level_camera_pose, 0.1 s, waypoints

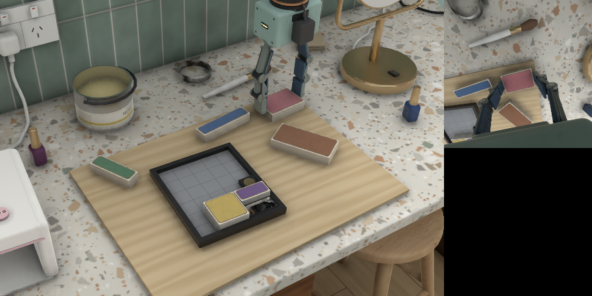R 117 642 918, 0 100 0, 81 0 59, 76. Camera 682, 1 64 77, 100 -2 0
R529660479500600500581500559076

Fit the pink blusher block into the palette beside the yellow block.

R529653478500600500581500558070
